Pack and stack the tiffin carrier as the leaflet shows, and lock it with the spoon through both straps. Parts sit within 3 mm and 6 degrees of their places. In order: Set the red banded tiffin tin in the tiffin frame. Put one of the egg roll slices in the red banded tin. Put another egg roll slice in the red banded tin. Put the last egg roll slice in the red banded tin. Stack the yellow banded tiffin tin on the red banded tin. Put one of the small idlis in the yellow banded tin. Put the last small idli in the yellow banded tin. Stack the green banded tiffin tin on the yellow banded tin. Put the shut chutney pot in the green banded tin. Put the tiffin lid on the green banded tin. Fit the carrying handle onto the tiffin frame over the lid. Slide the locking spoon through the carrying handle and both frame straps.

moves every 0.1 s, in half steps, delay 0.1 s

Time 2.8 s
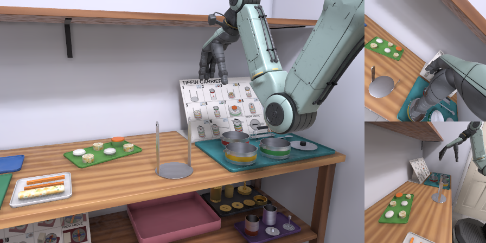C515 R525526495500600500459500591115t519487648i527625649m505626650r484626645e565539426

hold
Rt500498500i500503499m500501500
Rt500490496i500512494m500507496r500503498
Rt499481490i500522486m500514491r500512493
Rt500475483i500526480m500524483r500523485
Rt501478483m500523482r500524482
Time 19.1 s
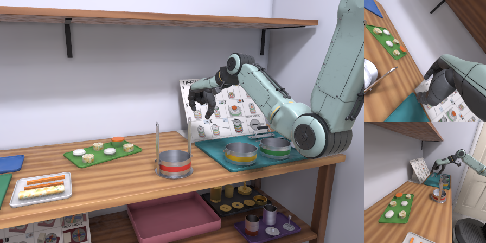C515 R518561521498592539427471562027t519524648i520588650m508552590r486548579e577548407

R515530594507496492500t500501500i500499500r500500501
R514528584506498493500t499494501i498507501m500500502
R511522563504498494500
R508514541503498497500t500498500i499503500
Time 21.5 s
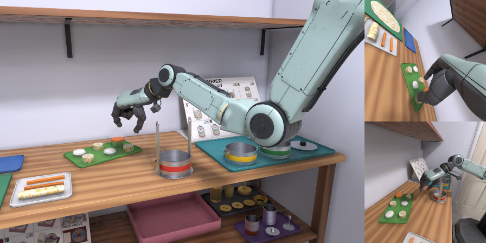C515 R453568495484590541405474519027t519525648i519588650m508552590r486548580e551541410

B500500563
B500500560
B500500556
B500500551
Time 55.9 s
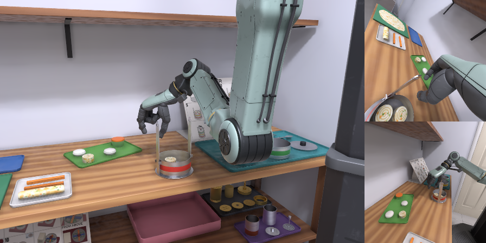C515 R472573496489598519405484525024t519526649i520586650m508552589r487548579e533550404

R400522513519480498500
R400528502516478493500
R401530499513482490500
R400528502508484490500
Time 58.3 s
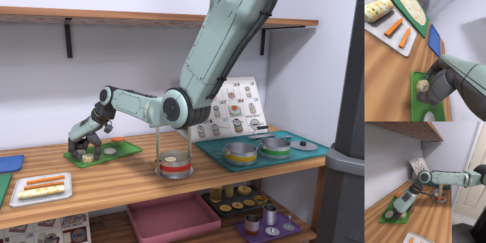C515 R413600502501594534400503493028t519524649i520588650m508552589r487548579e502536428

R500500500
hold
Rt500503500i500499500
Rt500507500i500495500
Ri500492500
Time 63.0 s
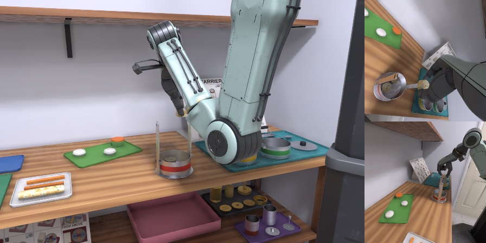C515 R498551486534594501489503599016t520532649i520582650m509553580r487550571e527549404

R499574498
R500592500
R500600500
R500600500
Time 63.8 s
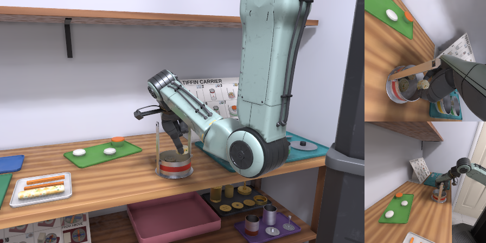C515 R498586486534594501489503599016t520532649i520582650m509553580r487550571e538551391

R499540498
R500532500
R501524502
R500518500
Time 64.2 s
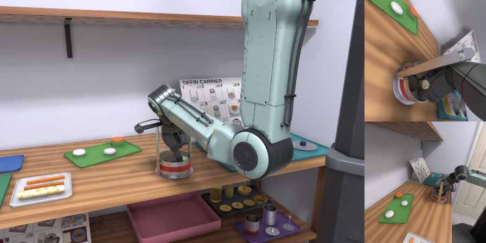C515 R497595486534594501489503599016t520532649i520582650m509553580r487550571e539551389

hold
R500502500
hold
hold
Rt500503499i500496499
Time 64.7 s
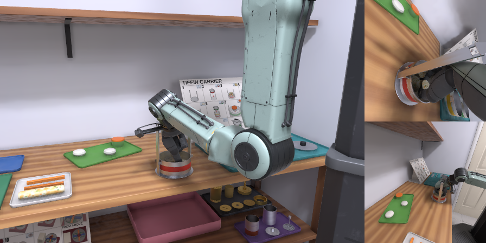C515 R497597486534594501489503599016t520532649i520582650m509553580r487550571e539551389

Rt500501500i500499500
Rt500499500i500501500
hold
Rt500499500i500501500
Rt500499500i500501500
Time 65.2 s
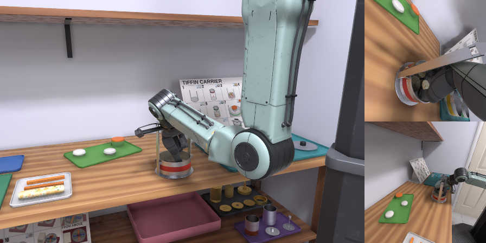C515 R497597486534594501489503599018t520531649i520583650m509553580r487550571e539551389

Rt500497500i499503500
Rt500496500i499504500
Rt500497500i500503500
Rt500497500i500501500m500500503r500499503
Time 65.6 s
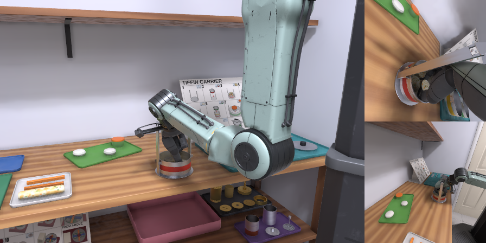C515 R497597486534594501489503599022t520528649i519586650m509553580r487550571e539551389

Ri500499500
hold
Rt500498500
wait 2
R500476500t500498500
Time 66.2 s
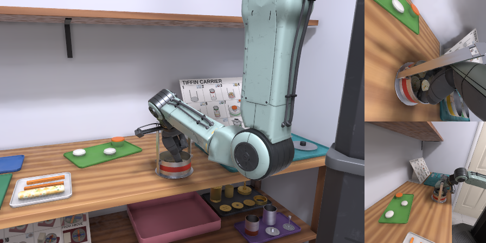C515 R497597486534594501489503599024t520527649i519587650m509553583r487549574e539551389

R499448498
R500424500m500499502r500500501
R500410500m500500503r500499503
R500404500t500501500r500499505
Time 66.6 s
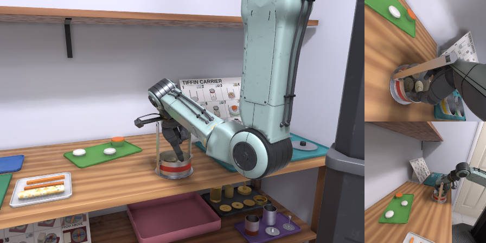C515 R497587486533594502489502599026t520525649i519587650m509553584r487549574e538551390

R501406502m499500503
R502408504m499500503r500500503
R507414506500500500500
R510434508m500500502
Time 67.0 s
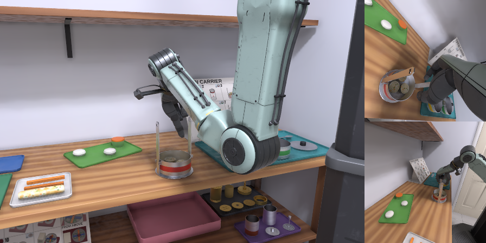C515 R498566486533594502489502599025t520526649i519587650m508552587r487548579e534550396

R510458508499500503500
R507478506
R503488503
hold
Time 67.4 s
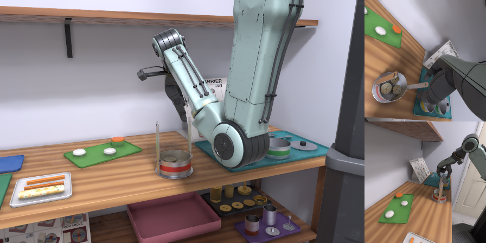C515 R500556488531595502488502599025t520526649i519587650m508552589r487548579e530550401

hold
hold
Rt500498500i500504500m500501501
Rt499482501i500521498m499506514r500500507
Rt499459497i501542492m497532539r498513534
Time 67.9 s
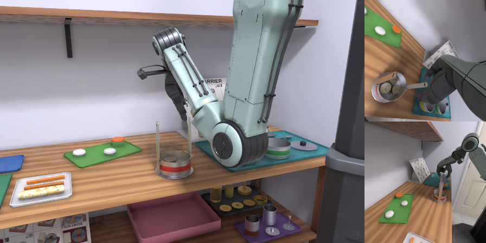C515 R500555488532595502489502599025t520525649i519588650m508552589r487548579e530550401

Rt499443485i505557480m496570542r496557554
Rt499451480i506546479m497591523r497598538
Rt499470481i506526485m500569502r499589511
Rt501486487i504511492
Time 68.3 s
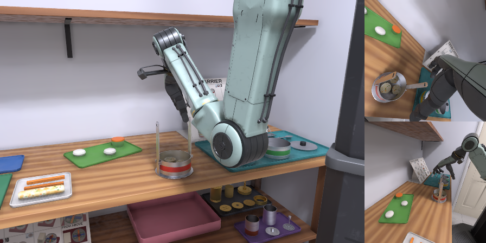C515 R500555488532595502489502599115t519470639i523644634m504616636r483598635e530550401

Rm501515494r501517492
Rr500510494
R505502502t500501500i500498502m500501501r500503500
R521510508502498504500t500506504i500494506m500494506r500497504
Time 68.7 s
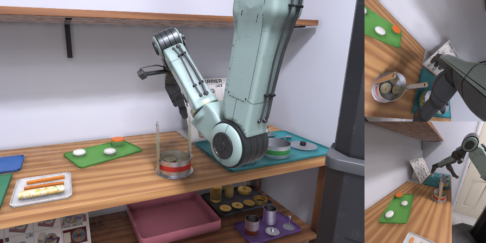C515 R500555488532595502489502599115t519456626i527655626m505655628r484652625e530550401

R541522517502494508500t500508508i500491508m500490509r500491509
R559530524501492511500t500511510i500490510m500489510r500489510
R572536527501494513500t500512509i500489509m500489509r500489509
R574538528501494513500t500511507i500489509m500489508r500489508
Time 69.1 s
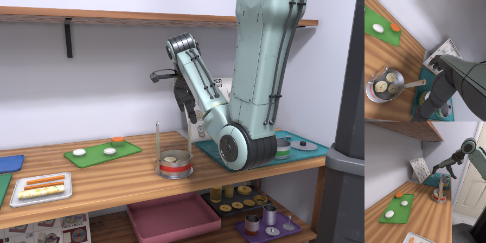C515 R506559490528596503485501599115t519463632i527648633m505648635r484648630e535550397

R573538526501492513500i500493505m500495504r500494504
R575536525501492511500t500504503i500494504m500495504r500495503
R576534527501492511500t500502502i500495503m500496503r500496502
R574536528501492511500t500502501m500496502r500497502
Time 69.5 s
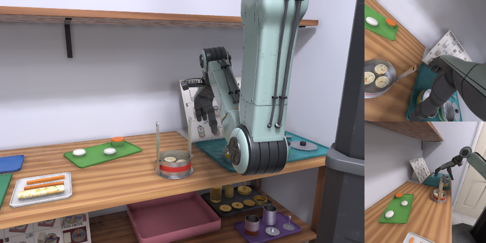C515 R524568497517598504479500598115t519476641i527636643m505637644r484636639e538551391

R574538528499490512500t500502502i500498501
R576538527497486512500t500504500i500494503m500496501
R575538525496486511500t500498499i500499500m500500501
R567536522494488511500t500502501m500501500
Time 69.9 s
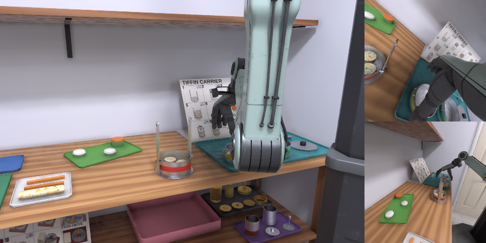C515 R538575503508600504472499596115t519478643i527632645m505633646r484634641e538551395

R549526515495490509500t500500501i500503499
R530516508497494503500
R515508504
R507502501500498500500
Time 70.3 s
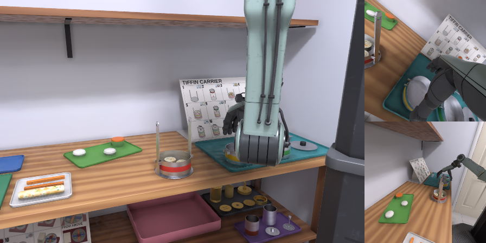C515 R552583507500600500463500593115t519480644i527633645m505633646r484633641e542550402

hold
hold
R500502500
hold
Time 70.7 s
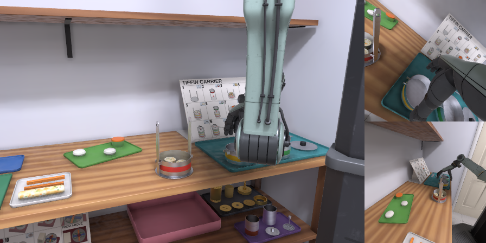C515 R553583507500600500462500592115t519480644i527633645m505633646r484633641e542550403

hold
hold
R500516500
R502532499500502500500
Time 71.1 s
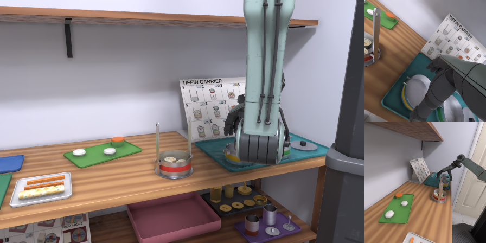C515 R553584507500600500462500593115t519480644i527633645m505633646r484633641e542550403

R502540499
R500538500
R500530500
R500520500
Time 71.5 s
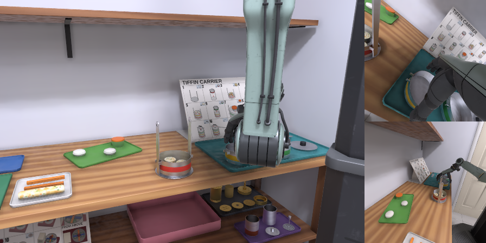C515 R553592507500600500463500593115t519480644i527633645m505633646r484633641e541550401

R500510500
hold
hold
Rt501510504m500496502r500495502
Rt501508503m500493501r499493502
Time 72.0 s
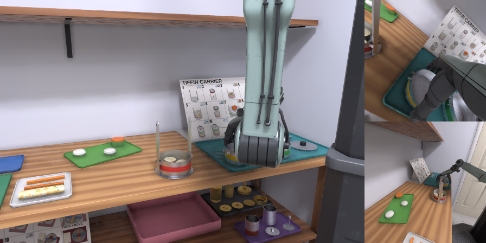C515 R553594507500600500463500593115t519480644i527633645m505633646r484633641e541550400

Rt501509503m499493501r498493502
Rt501505502m499493501r499493502
Rt501504502m500493501r499493502
Rt501504501m500493501r500493501
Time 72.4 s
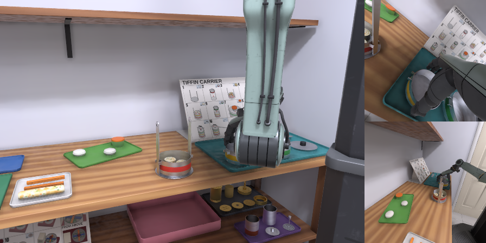C515 R553594507500600500463500593115t520490648i527633645m504624648r482624644e541550400

Rt501505501m500493501r500493501
Rt501506501m500493501r501493501
Rt502512502r501493501
Rt502516502r501493501
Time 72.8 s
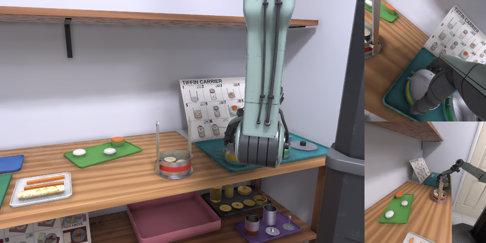C515 R553594507500600500463500593115t522491648i527633645m504621648r483616645e541550400

Rm501494500r500493501
Rt498513502m501493500
R500498500t496511502m501492500
R500478500
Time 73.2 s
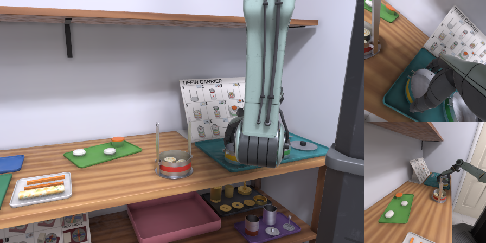C515 R553594507500600500463500593114t525494649i527633645m504622648r482616646e541550400

R500456500
R497450499
R493452499500498500500
R476446496500496500500
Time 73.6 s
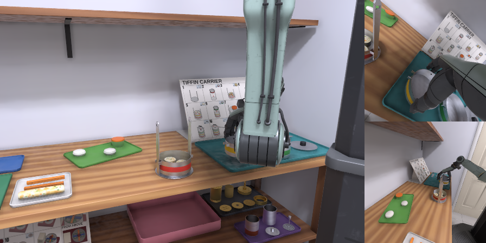C515 R552585507500600500463500593115t524493649i527633645m504622648r482615646e541550401

R460438490498496501500
R447428485498494501500
R441420481500492500500
R437416478500492500500
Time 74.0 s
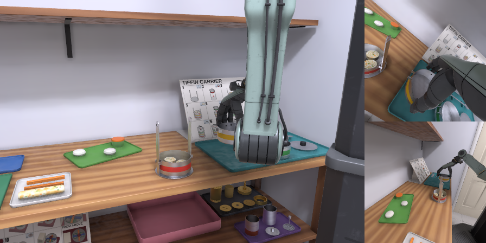C515 R543571504500600500459500591115t524493649i527633645m504622648r482615646e541550403

R436418476498492501500
R433422474498492501500
R430426473499492503500
R422436470499492503500
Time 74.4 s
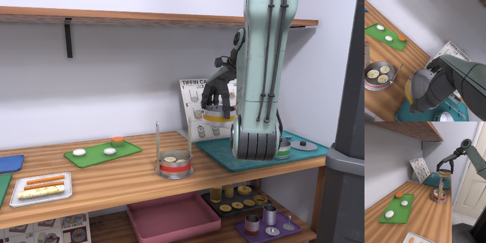C515 R528553499501600500454500589115t524493649i527633645m504622648r482615646e540549406

R414446467498492501500
R409466465498494501500
R405484464499496503500
R407500465501496502500
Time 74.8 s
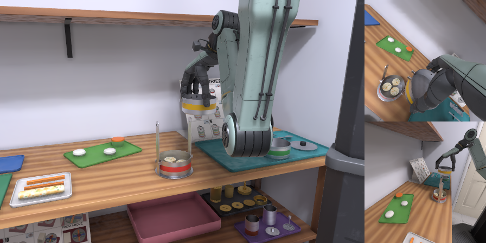C515 R512543492501600500450500587115t524493649i527633645m504622648r482615646e536549410

R416508470
R438510480
R461508487
R481506493
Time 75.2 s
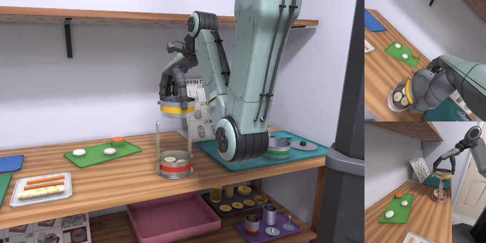C515 R493545485500600501448500586115t524493649i527633645m504622648r482615646e533549406

R492504497
hold
hold
hold
R500508500499498498500
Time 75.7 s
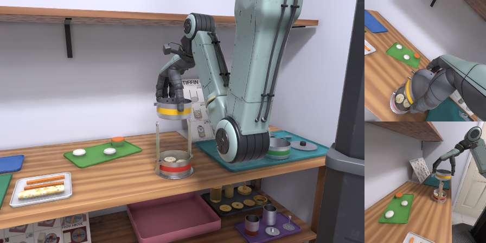C515 R491545485500600500448500586115t524493649i527633645m504622648r482615646e532550405

R500516500500498496500
R500522500501498497500
R500524500
R500532500
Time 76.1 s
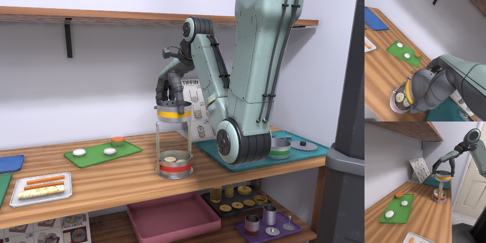C515 R491549485502600500447500585115t524493649i527633645m504622648r482615646e533550403

R500538500
R500542500
R500546500
R500556500
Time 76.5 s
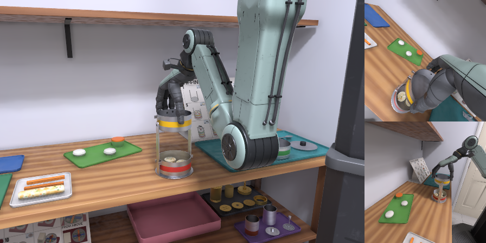C515 R491557485502600500447501585115t524493649i527633645m504622648r482615646e535550397

R499568498
R499574498
R500572500
R500554500
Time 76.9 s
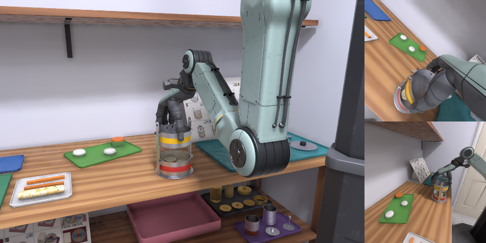C515 R491569485502600500447501585115t524493649i527633645m504622648r482615646e538551389

R502536499
R500524500
R500516500
hold
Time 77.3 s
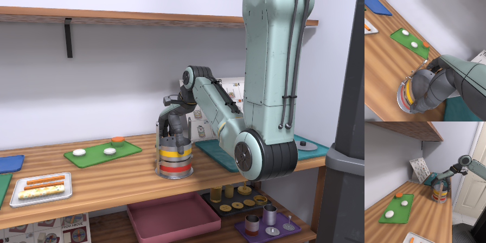C515 R491581485501600500447500585115t524493649i527633645m504622648r482615646e540551385

hold
hold
R500500500t499506501m501496500r500497500
Rt500501500m500499500r500500501
Rt500499500i500501500m500501500r500501500
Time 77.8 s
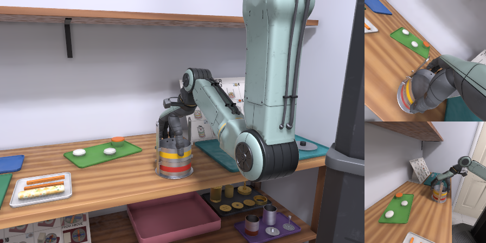C515 R491582485501600501447500585115t524493649i527633645m504622648r482615646e540550385

Ri500501499
Rt500499501i500502499m500501500r500501500
Rt500499500i500502498m500501500r500501500
Rt499496499i500505496m500505500r500505500
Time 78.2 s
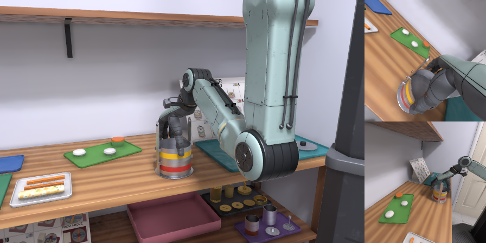C515 R491582485501600501447500585115t524490648i527634645m504623648r482617646e540550385

Rt497493498i500503498m501507500r501509499
Rt496494498i500501500m501505500r501510498
Rt497497499i500498502m501501500r501507498
Ri500496502r501503499
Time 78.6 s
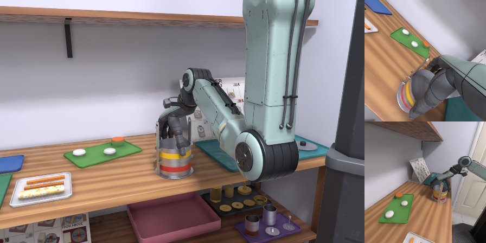C515 R491582485501600501447500585115t521484647i527637643m505630648r483627645e540550385

Ri500496502
Rt499501500i500497502
Ri500497502
Ri500497502
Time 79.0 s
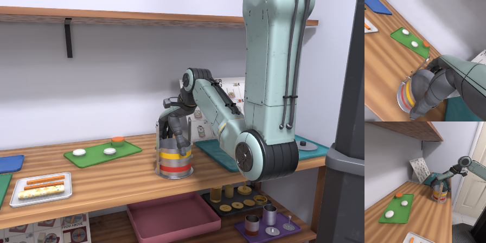C515 R491582485501600501447500585115t520485647i527633645m505629648r483629644e540550385

R500492500i500497501
R500476500i500497501
R500466500i500497501
R500466500
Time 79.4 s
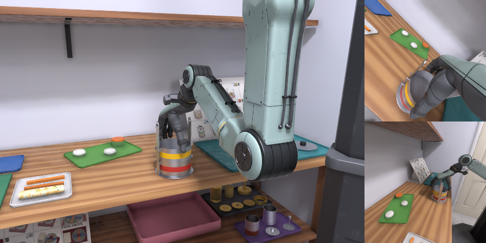C515 R491580485501600501447500585115t520485647i527629647m505629648r484628644e540551386

R500474500
R500486500
hold
hold
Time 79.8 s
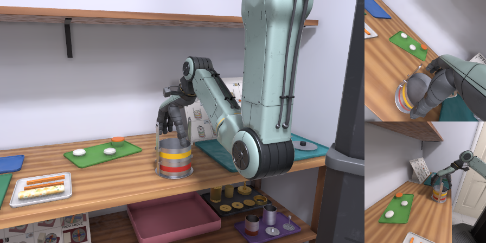C515 R491574485501600501447500585115t520485646i527628647m505629648r484628644e539551388

hold
Rm500498501
Ri498499501m500482500r500490502
Rt500501501i495498501m501446485r500461497
Rt500502501i494497501m502431457r502428470
Ri495497500m502448447r503433440
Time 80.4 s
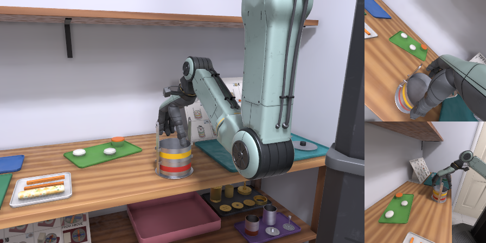C515 R491574485501600501447500585105t520485647i524627648m506591642r483602644e539551388

Ri497499500m502477462r506462444
Rr503491468
Rm501498492r500498492
Rm500499494r500500494
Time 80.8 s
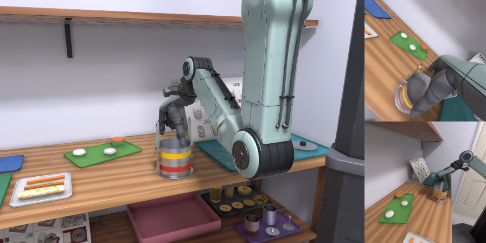C515 R491574485501600501447500585083t520487648i520626648m508553595r487548585e539551388

R498484501t500503501i500496501
R495458504500502500500t500507501i500493502
R485438516499506503500t500510501i500491501
R468426532500512504500t500511500i500490500
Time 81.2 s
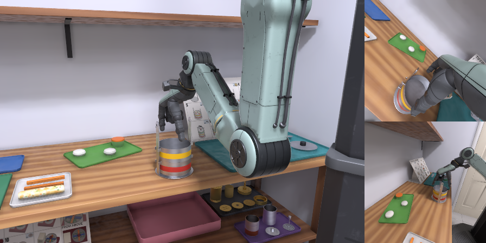C515 R490568486501600501448500586075t520492649i520620650m508552590r487548580e538551390

R451428547501520506500t500510500i500490500
R435442556499526507500t500510500i500490500
R426466560500528509500t500511500i500490500
R420488561501530511500t500511500i500489500
